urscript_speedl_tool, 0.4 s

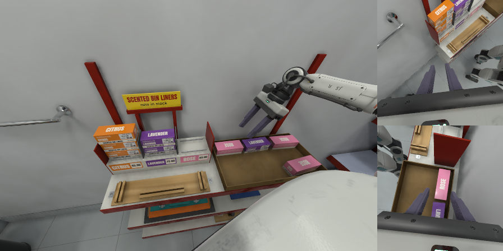R 266 399 423, -41 91 -5, -16 -1 99, 63. L -449 211 97, 19 90 38, 90 0 -44, 30. Base. Head -30 41. Camera 565, 0 66 75, 100 0 0

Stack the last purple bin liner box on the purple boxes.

speedl(in_tool([-0.263, 0.013, 0.007, 0.05, 0.02, 0.00]), a=5) # right
rq_move(130) # right
speedl(in_tool([0.000, 0.000, 0.000, 0.00, 0.00, 0.00]), a=5) # left
rq_move(195) # left
set_base([0.000, 0.000, 0.000])
set_head([0.00, 0.00])
